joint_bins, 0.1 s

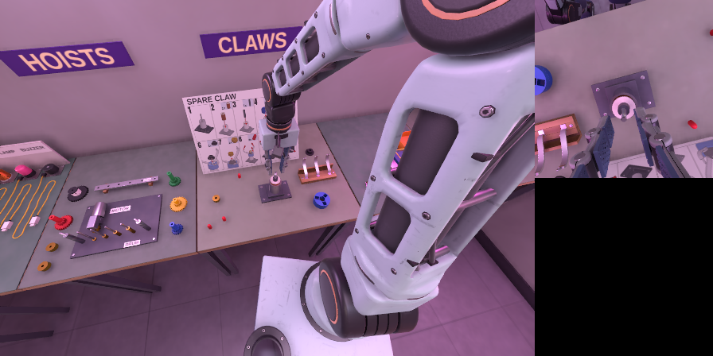R joints -11 13 14 122 -4 45 10, 381 157 1009, 0 0 -100, -31 95 0, 30. Torso joints 395. Camera -9 143 1520, 56 6 -83, 11 -99 0

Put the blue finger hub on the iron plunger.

111 127 109 128 134 128 122 55 128
